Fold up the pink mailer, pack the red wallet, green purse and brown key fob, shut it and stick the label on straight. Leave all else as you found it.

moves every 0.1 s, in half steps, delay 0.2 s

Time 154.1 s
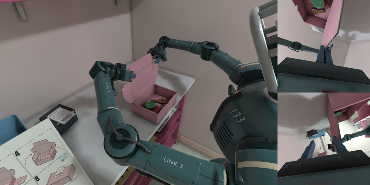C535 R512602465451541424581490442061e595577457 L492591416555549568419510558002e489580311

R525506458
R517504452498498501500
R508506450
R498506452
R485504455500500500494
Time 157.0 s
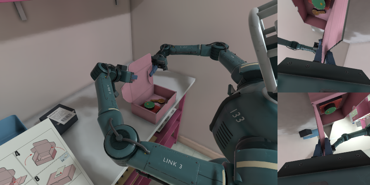C535 R511604441450537422581490443008e609577459 L493594417555549567419511558014e489581311

L491488494
L480476480499498498521
L460462456
L445462450500500500520
L433478462
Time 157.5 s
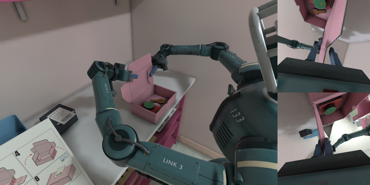C535 R511604441449537422581490442008e609577459 L490590414555549568419512557042e488579310

L432510482500500500507
L436548496
L453576497503500498500
L478586495514498491500
L502570489517496489500
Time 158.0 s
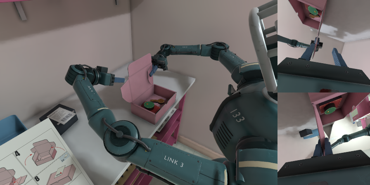C535 R511604441449537422581490442008e609577459 L472592407555549568419512557059e489577311

L523572483504498495500e479556437
L545566488497502502500
L555564493494502509500
L559562503
L561558514
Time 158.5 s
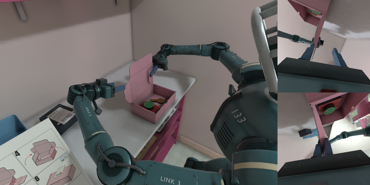C535 R511604440450537422582491443009e609577459 L476597402558533575419514556059e485588301

L560554528495502510500
L547502529
L535500530500500504495
L529502534
L520500532501500502481
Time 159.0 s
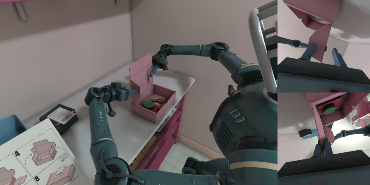C535 R511604441450537422582490443009e609578459 L489605406557537573419512557059e485593296

L513500527
L504502521500500500476
L502502515
L501500509500500500479
L502500506
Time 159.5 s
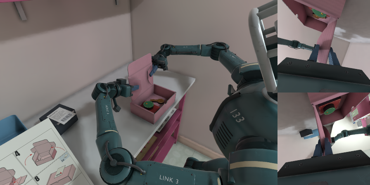C535 R511604441449537422581490442008e609577459 L493605413557537573419512557030e486593302

L500500504
hold
hold
L503500501500500500495
L503500501500500500495
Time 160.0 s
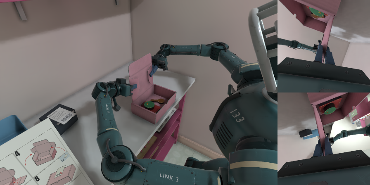C535 R511604441450537422581490443008e609577459 L493605414557537573419511557009e487593304

L501500502
hold
hold
L502500503
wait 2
R494502499 L499500503
R488502500 L495500503499496498500 B498501497
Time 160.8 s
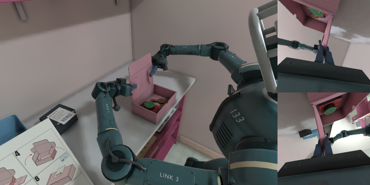C535 R511604441450537422582490443008e608577459 L493605414558537573419511558007e487593304

R482502502500500500500 L489500502499494498500 B496503494
R475502502 L483500504500494500500 B494505491
R468502502500500500500 L478500502500492500500 B492506489
R463502503500498500500 L473500503500492500500 B491507486
R458502502501498502500 L468500502500492500500 B490508484
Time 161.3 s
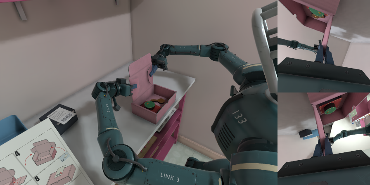C535 R511604441450537422582489443008e607577457 L493605414558537573419511558007e488592304

R455502502500498500500 L466500504500490500500 B489509483
R453502503500496500500 L465500503499490498500 B488509482
R452502502500496500500 L465500503499490498500 B488509482
R452502503500496500500 L465500504500490500500 B488509483
R454502503500498500500 L465500504500490500500 B489509483
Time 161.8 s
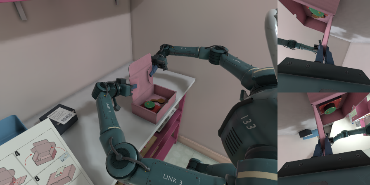C535 R511604441451537421582489443008e603578447 L493605414558537573419512558007e490592305

R458502502500498500500 L468498502500490500500 B490508484
R463502502500498500500 L473498504 B491507486
R467502501500500500500 L477500504499492498500 B492506489
R474504501500500500500 L483500504 B494505491
R479504500 L487500503500494500500 B496503494
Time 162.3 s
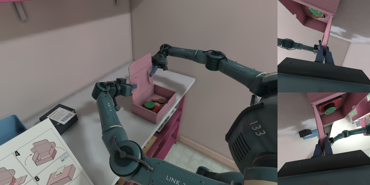C535 R511604441450537422581489443009e594580434 L493605414558537572420511558007e492591306

B498501497
R492504499500502500500
hold
hold
R494504500501502501500
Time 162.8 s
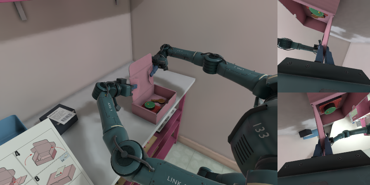C535 R511604441450537422581489443009e589581428 L493605414558538573419511558007e493590306

R499504496505502509500 L506498500505496506500
R505504493512502516500 L512498495512496516500
R511504488517502522500 L517500493514498522500
R514506485520504525500 L519502491517498525500
R518508484522504531500 L522504489521496530500
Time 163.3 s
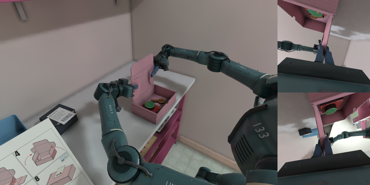C535 R513604440447537424582499443009e596580431 L494605413554538575419501558007e491591303

R519510483524502533500 L525506489522496531500
R519512483524502533500 L526510487524498533500
R519516483525502534500 L526512487525498534500
R519518483525502537500 L526516487525498534500
R519520483525502537500 L525518489525498534500
